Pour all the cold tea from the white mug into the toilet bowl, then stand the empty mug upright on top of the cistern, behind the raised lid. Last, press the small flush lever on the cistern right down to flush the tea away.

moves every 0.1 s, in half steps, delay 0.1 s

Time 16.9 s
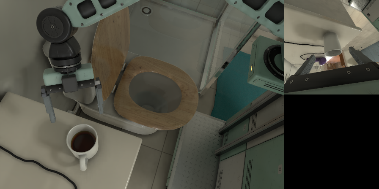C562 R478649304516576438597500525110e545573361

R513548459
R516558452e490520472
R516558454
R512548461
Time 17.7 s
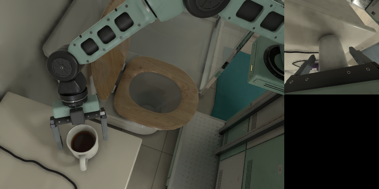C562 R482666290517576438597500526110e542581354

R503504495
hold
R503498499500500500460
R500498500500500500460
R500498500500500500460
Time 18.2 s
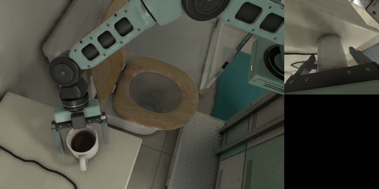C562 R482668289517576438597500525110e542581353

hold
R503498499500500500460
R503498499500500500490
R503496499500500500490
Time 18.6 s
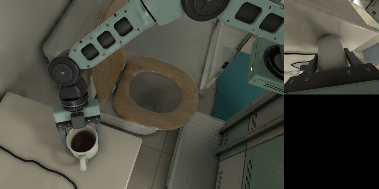C562 R482668289517576438597500525078e542582353

R503490499500500500490
R503480499
R504466502
R508456506
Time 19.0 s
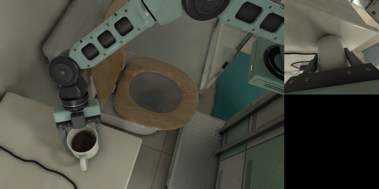C562 R482667289517576438597500526078e542581353

R516454513
R522458518
R522470518
R518480514
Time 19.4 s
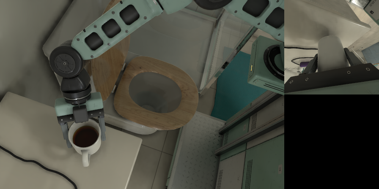C562 R485660291516576438597500525078e545574356

R511490508
hold
hold
hold
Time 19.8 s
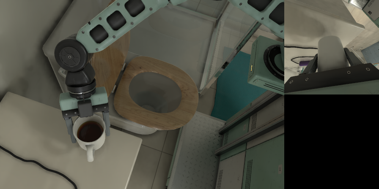C562 R487658293517576438597500525078e546571358

R503496504500504500500
R504496509500510500500
R508496515500520500500
R509498521500528500500
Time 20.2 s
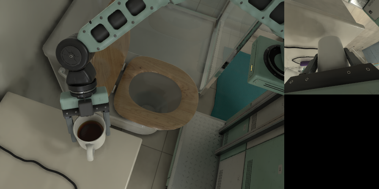C562 R487658294515576437597500523078e547570358

R510500528500534500500
R512498533500538500500
R513498534500542500500
R515498535500542500500
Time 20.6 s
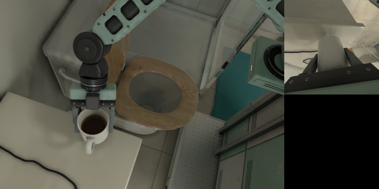C562 R489658299501577436600500501078e552563364

R514500537500542500500
R513500539500542500500
R513500539500542500500e528472528
R516500538500542500500e527476530
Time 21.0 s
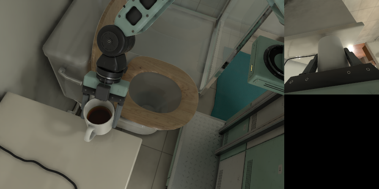C562 R491659306482577438596500472078e558556370

R516498538500542500500
R516500538500540500500
R513500539500540500500
R516500538500542500500
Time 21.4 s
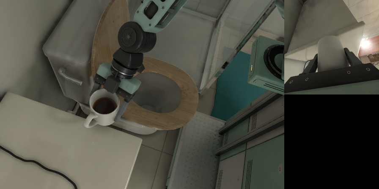C562 R493659314466577446584500446078e563552377

R516500538500542500500
R517498541500542500500
R515498540497542501500
R515498540499542502500
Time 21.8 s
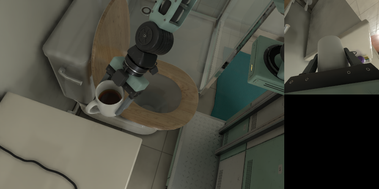C562 R496660321452577458566500425078e565556392

R520502540499542502500e507536551
R521506541500540500500e504530539
R524516544500540500500
R529524547500542500500
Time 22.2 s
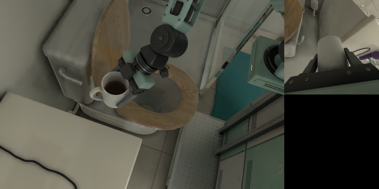C562 R499661330442577473542500409078e567563403

R535538548500542500500
R540548553500542500500
R547564557500542500500e480568528
R552574560500542500500e479582532
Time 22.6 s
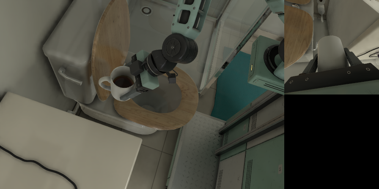C562 R505669340437577490515500401078e565570408

R558584561500540500500e478594529
R558588561500538500500e481596524
R563592561500538500500e483602523
R563590561500538500500e489606521
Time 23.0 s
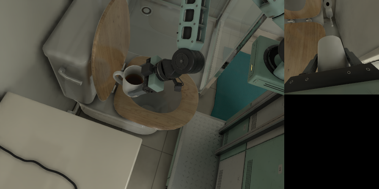C562 R515685352436577508487500401078e561587414

R563590561500538500500e496606520
R563592561500538500500
R562592562501540498500
R561590560501538498500e519602519
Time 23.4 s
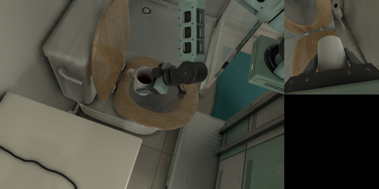C562 R527703364440577524462499407078e560608418

R562590558501536498500e527600521
R565592557502532496500e532592521
R564592554503526490500e530574516
R563596552502518483500e529560513
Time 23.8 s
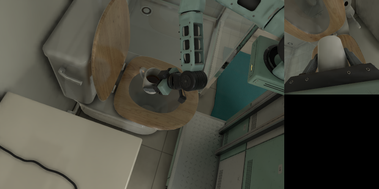C562 R539721376449577538441500419078e565626422

R561598546501510478500e527548512
R562596542502504471500e522538510
R562588540500500466500
R561576535500496462500
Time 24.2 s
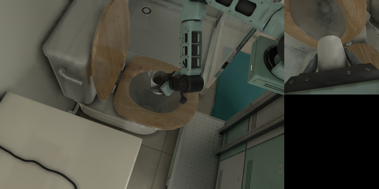C562 R551741385464583543435510425078e570637425

R553558533502492462500
R545546526504486463500
R536532522504482466500e484496487
R527522517504480468500
